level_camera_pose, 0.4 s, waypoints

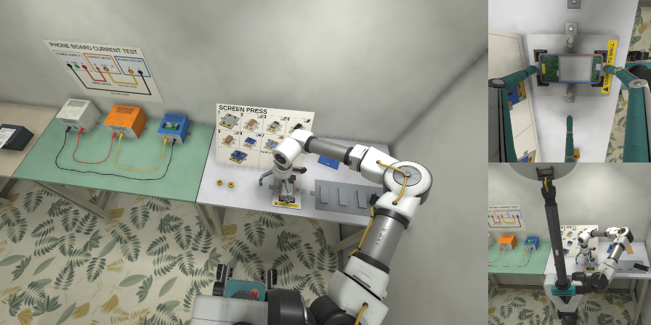R 156 973 433, 4 100 0, -61 2 -79, 152, tips 0 -82 199, 72 42 200, -71 41 200. Base. Camera 996, 0 87 50, 100 0 0
R539743358504600500439502421152t500500500i500500500m500500500 B500500500

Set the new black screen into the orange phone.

R539735358504600500439502421151t500499500i498499500
